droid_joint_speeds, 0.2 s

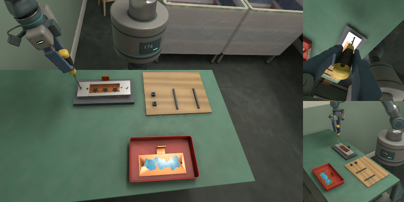R joints 60 32 91 12 65 -149, 348 -459 181, 10 21 -97, -99 13 -7, 30. Torso joints 144. Base. Camera 818 -426 604, -41 33 -85, 47 88 11

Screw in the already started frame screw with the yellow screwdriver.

[0.00, 0.00, 0.00, 0.00, 0.00, 0.00, 0.76, 0.000, 0.000, 0.000, 0.00]
